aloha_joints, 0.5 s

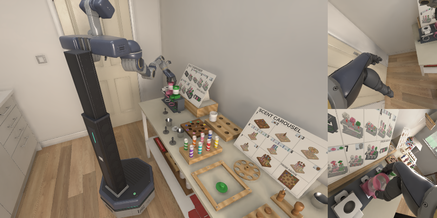R joints -23 64 5 27 -39 -106 111, 606 -117 228, 0 -1 -100, -9 -100 1, 51, tips 14 13 124, 24 80 125, 6 79 125, -10 43 56, -22 42 51. L joints -95 -67 142 122 77 -111 16, 351 369 465, 0 0 -100, -100 0 0, 96, tips 15 12 123, 21 -106 124, 4 -106 125, -13 -107 122, -28 -104 102. Torso joints 741. Base. Camera -565 -930 803, 68 53 -51, 60 -80 -4
[-1.666, -1.162, 2.476, 2.122, 1.337, -1.933, 0.285, 1.00, 0.015, 0.012, 0.123, 0.021, -0.106, 0.124, 0.004, -0.106, 0.125, -0.013, -0.107, 0.122, -0.028, -0.104, 0.102, -0.399, 1.112, 0.088, 0.474, -0.683, -1.851, 1.929, 0.54, 0.014, 0.013, 0.124, 0.024, 0.080, 0.125, 0.006, 0.079, 0.125, -0.010, 0.043, 0.056, -0.022, 0.042, 0.051, 0.741, 0.000, 0.000, 0.000]

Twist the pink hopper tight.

[-1.664, -1.161, 2.478, 2.125, 1.340, -1.935, 0.286, 1.00, 0.015, 0.012, 0.123, 0.021, -0.106, 0.124, 0.004, -0.106, 0.125, -0.013, -0.107, 0.122, -0.028, -0.104, 0.102, -0.392, 0.918, 0.000, 0.829, -0.671, -1.779, 1.533, 0.66, 0.013, 0.007, 0.124, 0.024, 0.085, 0.126, 0.005, 0.085, 0.125, -0.010, 0.040, 0.058, -0.022, 0.041, 0.054, 0.741, 0.000, 0.000, 0.000]
